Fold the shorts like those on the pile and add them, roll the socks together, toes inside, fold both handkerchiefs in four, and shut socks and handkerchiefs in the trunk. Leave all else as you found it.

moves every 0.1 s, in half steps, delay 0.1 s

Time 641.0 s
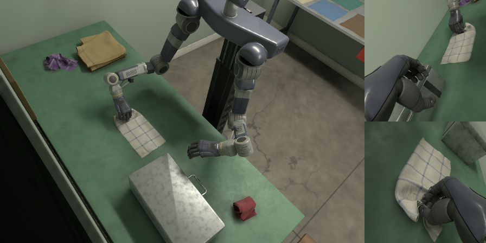C553 R446802479500600500559500419000t515542622i520557625m503555624r487552622l472554609e489757543 L539762402466594506592534483045t514483624i521423625m504423625r487423622l472421610e594763453

R501486501499500499500
R501482501l500499500
R501478501499498499500r500499500
R501476499497498497500
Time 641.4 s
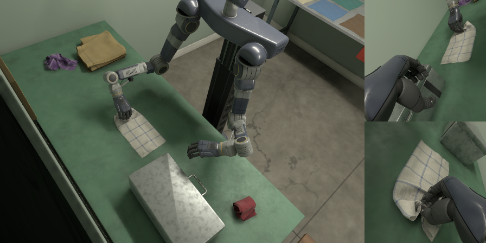C553 R446799479501600499559499419000t515543622i520557625m503555624r487552622l472553609e489757543 L539762401466594506592534483045t514483624i521423625m504423625r487423622l472421610e594763453

R501476499497498497500
R503478500499498499500
R504476498
R506476497500498500500
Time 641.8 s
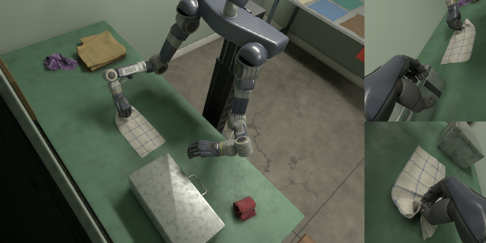C553 R447794479502600498560497420000t515543622i520557625m503555624r487551622l472553609e487756542 L539762401466594506592534483045t514483624i521423625m504423625r487423622l472421610e594763453

R506474497
R508472494
R508472491501500501500
R509472490501498501500
